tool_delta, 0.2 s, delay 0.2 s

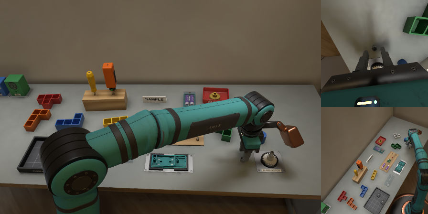R 260 799 594, 0 100 0, -1 0 100, 35. Base. Camera 846, -4 68 73, 100 5 0

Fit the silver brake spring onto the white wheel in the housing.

R500500532 B500500500
